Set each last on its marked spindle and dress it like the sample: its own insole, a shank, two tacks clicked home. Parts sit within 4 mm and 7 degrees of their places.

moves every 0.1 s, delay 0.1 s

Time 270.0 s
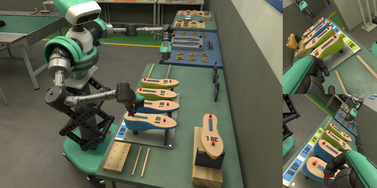C534 R487651442502600506530494595003t515538624i524555625m506557624r490541557l479541551e407629439 L532655582500600500524500597013t517473607i517434608m506457574r490460566l478461559e476622655

R534500543501506500500
R534500543500506500500
R535500543500506499500
R534500543500506499500
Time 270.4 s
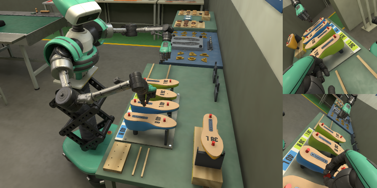C534 R501651460502600506538494592003t515538624i524554625m507557625r490543556l478541551e416632442 L532655582500600500524500597013t517473607i517434608m506457574r490460566l478461559e476622655

R534500544501506500500
R534500544501506500500
R534500543500506499500
R534500542500506499500
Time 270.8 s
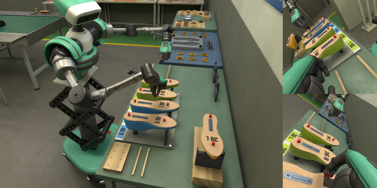C534 R515651479502600506545493589003t515538624i524554625m507557625r490543556l478541551e428634449 L532655582500600500524500597013t517473607i517434608m506457574r490460566l478461559e476622655

R534501542500507499500
R530502538500506499500
R525505531500505499500
R516511520
